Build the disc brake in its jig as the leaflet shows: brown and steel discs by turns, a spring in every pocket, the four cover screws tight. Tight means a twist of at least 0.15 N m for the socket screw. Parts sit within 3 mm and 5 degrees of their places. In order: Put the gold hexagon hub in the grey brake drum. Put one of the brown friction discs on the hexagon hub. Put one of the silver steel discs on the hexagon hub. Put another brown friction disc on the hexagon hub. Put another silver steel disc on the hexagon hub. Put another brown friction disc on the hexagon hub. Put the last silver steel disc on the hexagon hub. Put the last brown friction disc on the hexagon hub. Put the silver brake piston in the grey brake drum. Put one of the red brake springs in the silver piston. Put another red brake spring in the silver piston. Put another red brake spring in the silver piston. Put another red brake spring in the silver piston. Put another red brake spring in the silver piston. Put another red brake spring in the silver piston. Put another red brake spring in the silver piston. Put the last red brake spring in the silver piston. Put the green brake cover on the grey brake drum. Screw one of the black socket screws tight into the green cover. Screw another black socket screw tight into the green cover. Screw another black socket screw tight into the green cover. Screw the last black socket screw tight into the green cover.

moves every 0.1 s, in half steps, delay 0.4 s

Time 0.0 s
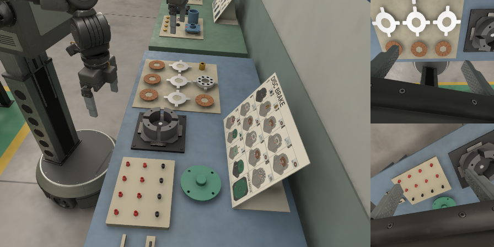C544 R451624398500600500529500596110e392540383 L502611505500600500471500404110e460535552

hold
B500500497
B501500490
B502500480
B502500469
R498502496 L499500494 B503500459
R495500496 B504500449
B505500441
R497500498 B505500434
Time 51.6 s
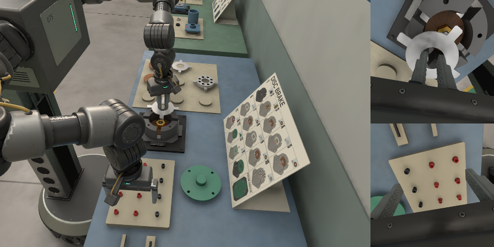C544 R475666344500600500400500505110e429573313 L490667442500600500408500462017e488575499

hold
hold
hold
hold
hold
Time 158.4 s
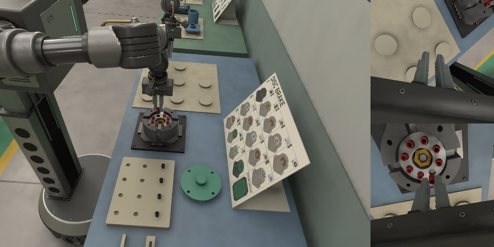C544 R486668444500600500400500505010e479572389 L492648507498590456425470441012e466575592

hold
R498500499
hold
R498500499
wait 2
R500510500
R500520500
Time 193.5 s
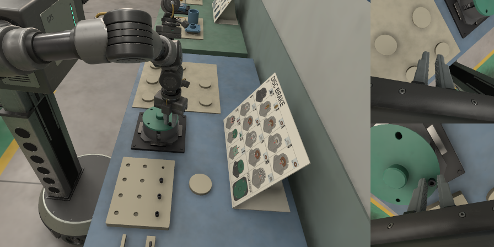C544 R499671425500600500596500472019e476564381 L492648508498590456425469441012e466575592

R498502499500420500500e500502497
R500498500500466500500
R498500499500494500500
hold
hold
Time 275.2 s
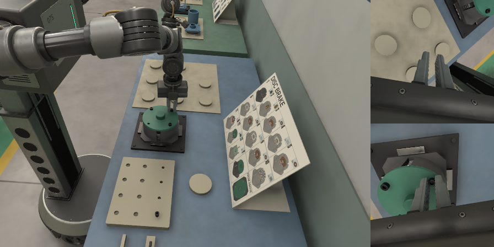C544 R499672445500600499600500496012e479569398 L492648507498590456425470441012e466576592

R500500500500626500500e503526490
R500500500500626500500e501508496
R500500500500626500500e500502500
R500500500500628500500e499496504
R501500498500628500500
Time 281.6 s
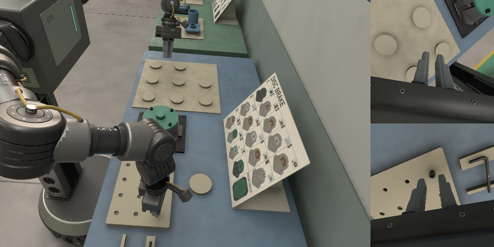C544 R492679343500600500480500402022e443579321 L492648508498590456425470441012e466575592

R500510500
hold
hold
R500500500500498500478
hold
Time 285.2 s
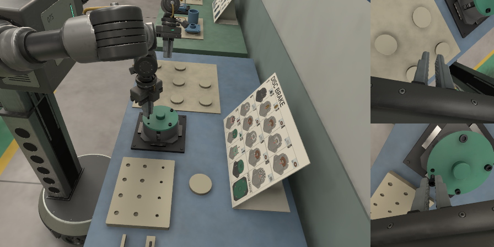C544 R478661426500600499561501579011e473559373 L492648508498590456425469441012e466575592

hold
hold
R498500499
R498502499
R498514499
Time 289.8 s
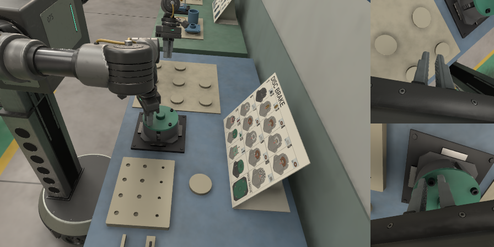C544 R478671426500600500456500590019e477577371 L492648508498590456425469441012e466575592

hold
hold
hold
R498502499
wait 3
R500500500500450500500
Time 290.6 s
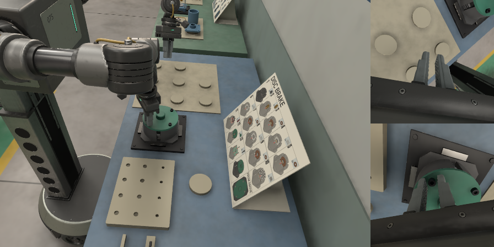C544 R478671426500600500456500590019e477576371 L492648508498590456425470441012e466575592

R500500500500400500500e499486504
R500498500500374500500
R500498500500372500500
R500498500500370500500e499486504
R500500497500370500500
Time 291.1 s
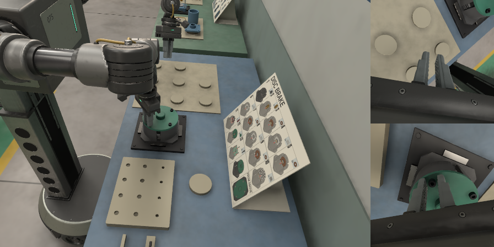C544 R478671426500600500438500579019e477576371 L492648508498590456425469441012e466575592

R500500500500370500500
R500500500500372500500e499486504
R500500500500372500500
R500500500500370500500
R498500499500370500500e498482509
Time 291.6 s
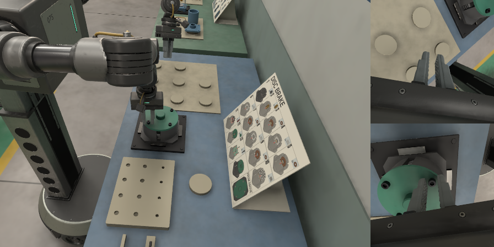C544 R478671426500600500402500479019e476573373 L492648508498590456425470441012e466575592

R500498500500372500500
R500498500500370500500
R500500500500370500500
R500500500500370500500e499488504
R500500500500370500500
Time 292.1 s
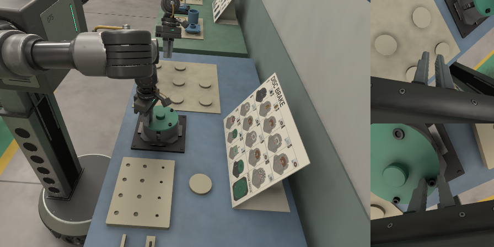C544 R478671426500600500475500403019e476570374 L492648508498590456425469441012e466575592

R500500500500372500500e498482509
R498500499500370500500
R498500499500370500500
R500500500500372500500e498486506
R500500500500372500500
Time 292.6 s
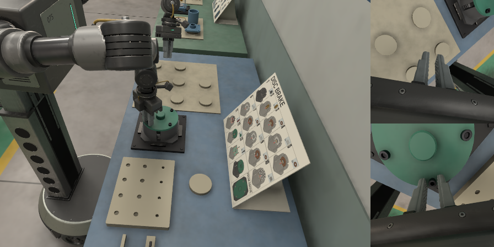C544 R478671426500600500576500435019e476566376 L492648508498590456425470441012e466575592

R500498500500370500500e497482510
R498500499500370500500
R500498500500380500481
R500500500500420500500
R500500500500466500500
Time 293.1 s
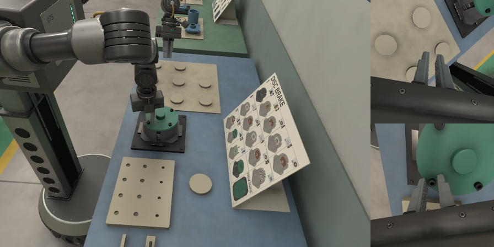C544 R478671426500600500592500540019e475563378 L492648508498590456425469441012e466575592

hold
hold
hold
R498500499499550502500e500500500
R498500499499598502500
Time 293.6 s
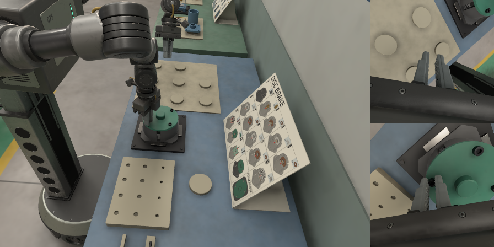C544 R478671426501600500545500589012e475560380 L492648508498590456425469441012e466575592

R498502499500626500500
R498502499500628500500e503514490
R498502499500628500500
R498502499500628500500
R498502499500628500500e503516487
R498502499500630500500
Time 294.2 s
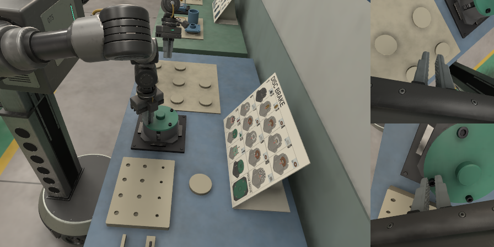C544 R478671426500600500584500554011e475562379 L492648508498590456425469441012e466576592

R498502499500630500500e502512491
R498500499500630500500
R498500499500628500500
R498500499500628500500e501512496
R498500499500628500500
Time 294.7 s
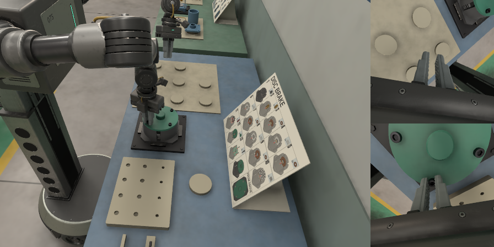C544 R478671426500600500585500448011e476565376 L492648508498590456425469441012e466575592

R498502499500628500500
R498502499500630500500e502516491
R498502499500630500500
R498502499500628500500
R498502499500628500500e501512496
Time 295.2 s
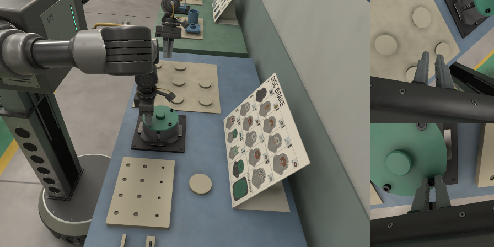C544 R478671426500600500491500400011e476569375 L492648508498590456425469441012e466575592

R498502499500628500500
R498502499500628500500
R498502499500630500500e501514496
R498502499500630500500
R498502499500628500500
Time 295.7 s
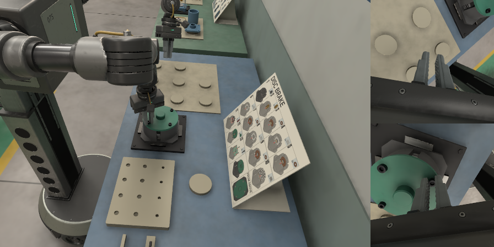C544 R478671426500600500407500465011e476572373 L492648508498590456425469441012e466575592

R498502499500620500510e501512496
R498502499500580500508
R498500499500534500500
hold
hold
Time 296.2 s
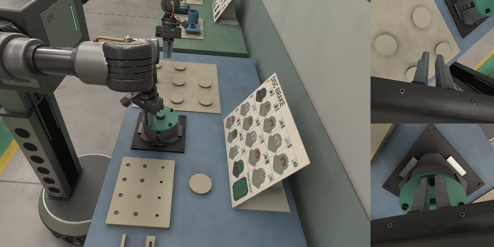C544 R478671426500600500427500568011e477576371 L492648508498590456425469441012e466575592

R502500501
hold
hold
hold
hold
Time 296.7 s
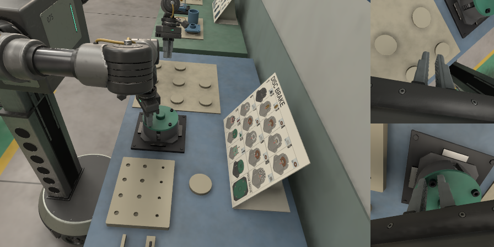C544 R478671426500600500455500589019e477576371 L492648508498590456425470441012e466575592

hold
R498500499500450500500
R498500499500400500500
R500500500500372500500e499486504
R500500500500370500500
R500500500500370500500
R500498500500372500500e499484507
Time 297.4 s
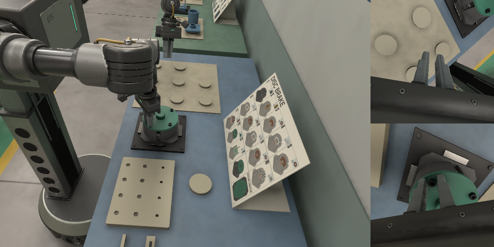C544 R478671426500600500438500578019e477576371 L492648508498590456425469441012e466575592

R500500500500372500500
R500500500500372500500
R500500500500372500500e499488504
R500498500500372500500
R500500500500370500500e499482512
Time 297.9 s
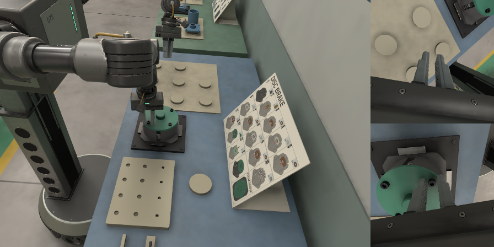C544 R478671426500600500402500478019e476573372 L492648508498590456425469441012e466575592

R500500500501372498500
R500500500501372498500
R498498499500370500500
R498500499500370500500e498484509
R500500500500372500500
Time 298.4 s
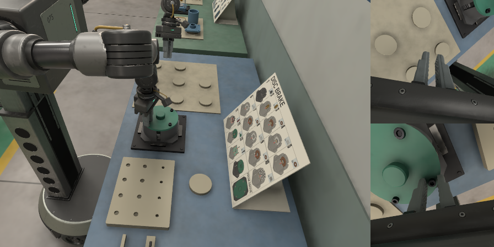C544 R478671426500600500477500403019e476570374 L492648508498590456425469441012e466575592

R500500500500372500500
R500500500500372500500e498484509
R500500500500372500500
R500498500500372500500
R500498500500370500500
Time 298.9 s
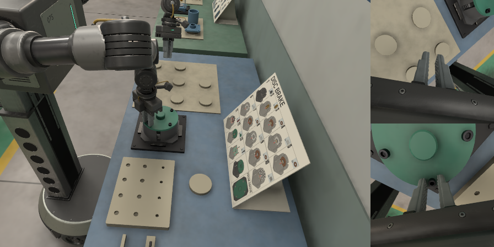C544 R478671426500600500577500437019e476566376 L492648508498590456425470441012e466575592

R498500499500372500500e497484510
R498500499500370500500
R500500500500378500481
R500500500500422500500
R500500500500466500500
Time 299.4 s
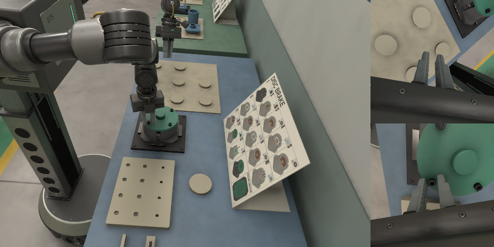C544 R478671426500600500591500541019e475563378 L492648508498590456425469441012e466575592

hold
hold
hold
R498500499500550500500
R498500499500600500500e502510494
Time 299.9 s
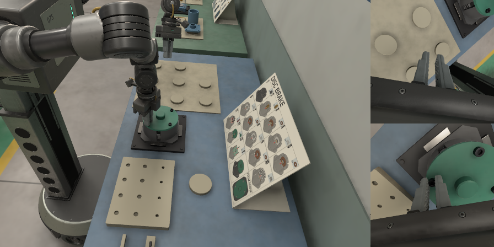C544 R478671426500600500543500590012e475560380 L492648508498590456425469441012e466576592

R498500499500626500500
R498500499500628500500e502510494
R498500499500630500500
R498500499500628500500
R498500499502630501500e501514493
R498500499502628501500
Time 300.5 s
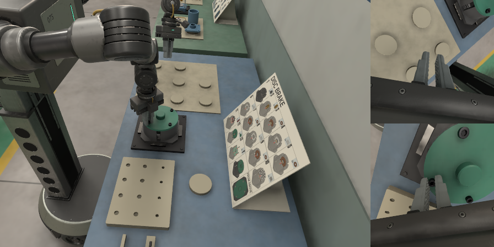C544 R478671426500600500584500555012e475562379 L492648508498590456425469441012e466575592

R498500499500628500500
R498500499500630500500
R498500499500628500500e502512491
R498500499500630500500
R498500499500630500500
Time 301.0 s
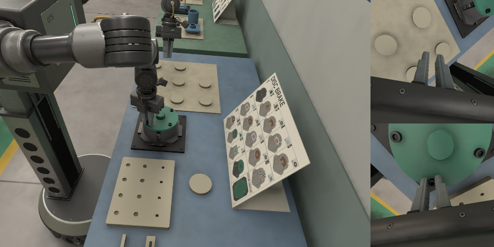C544 R478671426500600500586500449012e476565376 L492648508498590456425469441012e466575592

R498500499500630500500e501512496
R498500499500628500500
R498500499500628500500
R498500499502628501500e501514493
R498500499502630501500
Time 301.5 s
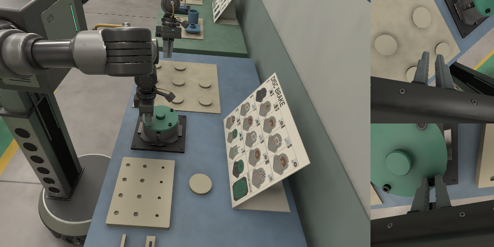C544 R478671426500600500491500400012e476569374 L492648508498590456425469441012e466575592

R498500499500628500500
R498500499500628500500e501514493
R498500499500630500500
R498500499500630500500
R498500499500628500500e501510496
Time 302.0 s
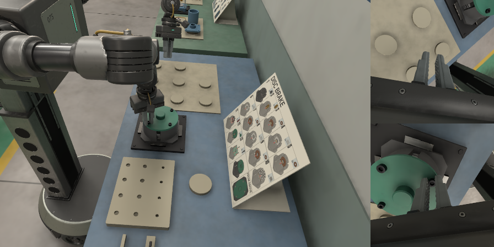C544 R478671426500600500407500464012e476572373 L492648508498590456425469441012e466575592

R498500499500620500510
R498500499500580500507
hold
hold
R502500501500500500500
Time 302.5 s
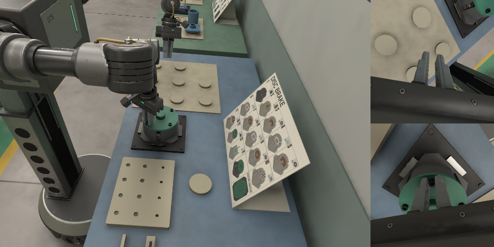C544 R478671426500600500427500568012e477576371 L492648508498590456425469441012e466575592

hold
hold
hold
R498500499500450500500
R498500499500400500500e499488504
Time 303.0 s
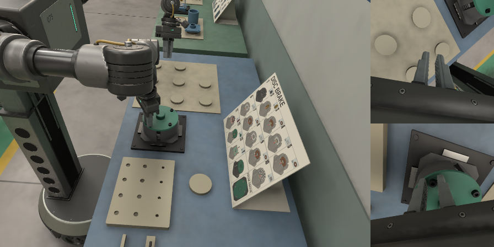C544 R478671426500600500455500589019e477577371 L492648507498590456425470441012e466575592

R500500500500372500500
R500498500500372500500
R500500500500372500500e499484504
R500500500500372500500
R500500500500372500500
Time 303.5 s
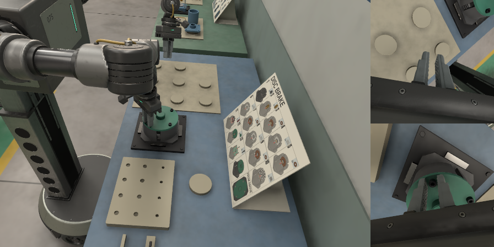C544 R478672426500600500429500570019e477576371 L492648507498590456425470441012e466575592

R500500500500372500500
R500498500500370500500e498480509
R500498500500372500500
R498498499500370500500
R498500499500372500500
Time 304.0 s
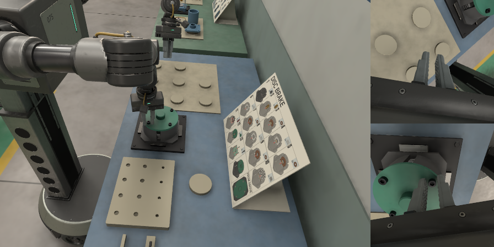C544 R478672426500600500405500468019e476573373 L492648508498590456425470441012e466575592

R500500500500370500500e499488507
R500500500500370500500
R500500500500370500500e498482509
R500500500500370500500
R500500500501372498500
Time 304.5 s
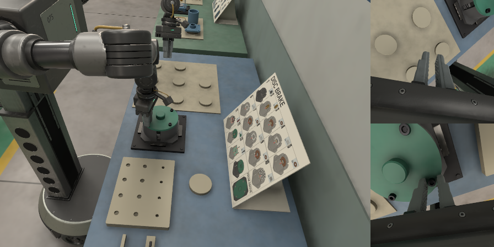C544 R478671426500600500487500401019e476569374 L492648508498590456425469441012e466575592

R500500500500372500500e498484509
R498500499500372500500
R500498500500372500500
R499498502500370500500e498484509
R500500500500372500500
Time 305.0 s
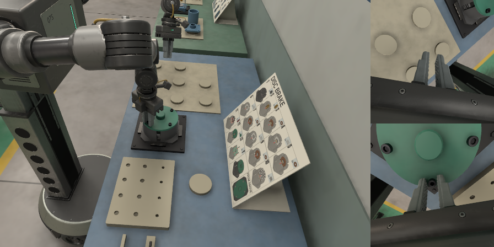C544 R478671426500600500584500446019e476566376 L492648508498590456425469441012e466576592

R498500499500372500500
R500500500500378500481e497486510
R500500500500420500500
R500500500500468500500
hold
